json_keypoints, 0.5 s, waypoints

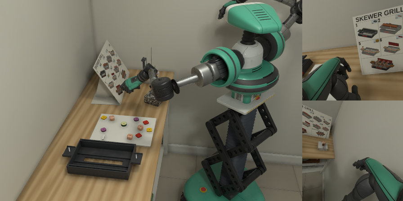R 331 -238 476, 0 0 -100, 100 0 0, 96, tips 15 -12 123, 21 106 124, 4 106 125, -13 107 122, -28 104 102. L 527 379 134, 35 -18 -92, -47 -88 -1, 26, tips 16 -19 106, 16 -75 108, 6 -44 74, -10 -40 66, -22 -39 59. Base. Camera -817 1378 1182, 63 -54 -56, -66 -75 -1
{"right": {"points": [330.6, -239.0, 595.9, 272.6, -238.6, 475.9, 388.6, -238.4, 475.9], "thumb": [15.0, -12.0, 123.1], "index": [21.1, 105.6, 124.2], "middle": [3.9, 106.3, 125.3], "ring": [-12.5, 106.7, 121.6], "little": [-28.2, 104.4, 102.2]}, "left": {"points": [484.2, 400.7, 244.5, 515.8, 359.0, 134.1, 537.6, 399.6, 134.6], "thumb": [16.1, -18.6, 106.3], "index": [16.2, -75.4, 107.8], "middle": [6.2, -43.9, 74.4], "ring": [-10.0, -40.2, 65.8], "little": [-21.6, -38.8, 59.2]}, "base": [0.0, 0.0, 0.000]}

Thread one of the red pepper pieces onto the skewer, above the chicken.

{"right": {"points": [330.6, -239.2, 595.9, 272.6, -238.8, 475.8, 388.6, -238.6, 475.9]}, "left": {"points": [378.4, 438.1, 201.7, 414.3, 398.9, 91.7, 432.2, 441.5, 92.0], "thumb": [16.0, -18.5, 106.3], "index": [16.1, -75.6, 107.8], "middle": [6.2, -43.9, 74.1], "ring": [-10.0, -40.3, 66.0], "little": [-20.7, -39.2, 59.4]}}
